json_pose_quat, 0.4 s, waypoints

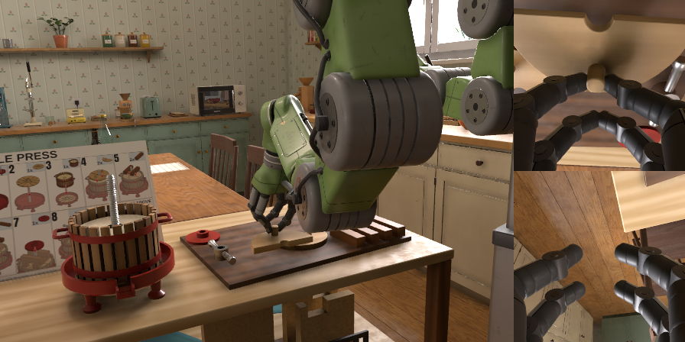R 548 -467 280, 36 -20 -91, 50 86 0, 26, tips 19 -21 146, 18 21 146, -18 21 147, -18 -21 146. L 468 8 97, 29 -6 -95, 20 98 0, 9, tips 18 9 146, 18 -16 146, -18 -5 145, -18 5 145. Base. Camera -257 604 413, 77 -60 -21, -62 -78 -4
{"right": {"position": [0.548, -0.467, 0.280], "rotation": [0.205, 0.255, 0.944, -0.053], "gripper": 0.026, "thumb": [0.019, -0.021, 0.146], "index": [0.018, 0.021, 0.146], "middle": [-0.018, 0.021, 0.147], "ring": [-0.018, -0.021, 0.146]}, "left": {"position": [0.468, 0.008, 0.097], "rotation": [0.151, 0.097, 0.984, -0.016], "gripper": 0.009, "thumb": [0.018, 0.009, 0.146], "index": [0.018, -0.016, 0.146], "middle": [-0.018, -0.005, 0.145], "ring": [-0.018, 0.005, 0.145]}, "base": [0.000, 0.000, 0.000]}

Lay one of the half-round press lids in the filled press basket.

{"right": {"thumb": [0.019, -0.021, 0.147], "index": [0.018, 0.022, 0.147]}, "left": {"position": [0.519, 0.065, 0.161], "rotation": [0.145, 0.109, 0.983, -0.016], "gripper": 0.000, "thumb": [0.018, -0.017, 0.130], "index": [0.018, 0.024, 0.122], "middle": [-0.018, 0.031, 0.119], "ring": [-0.018, -0.030, 0.120]}}
